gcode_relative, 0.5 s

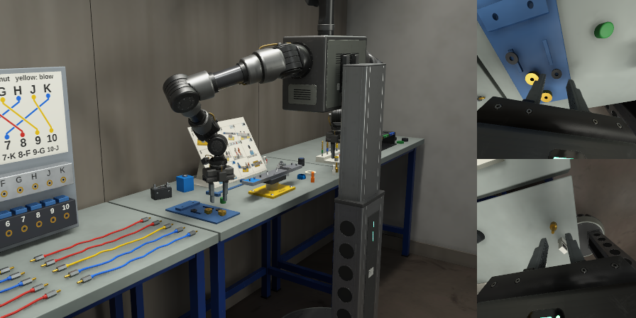R 209 -458 82, 0 1 -100, -100 1 0, 35. L 297 359 55, 0 1 -100, -46 -89 -1, 41. Base. Camera -867 1745 613, 59 -77 -22, -79 -61 -1

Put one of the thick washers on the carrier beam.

T2 G91 G1 X0.1 Y-0.2 Z-30.2
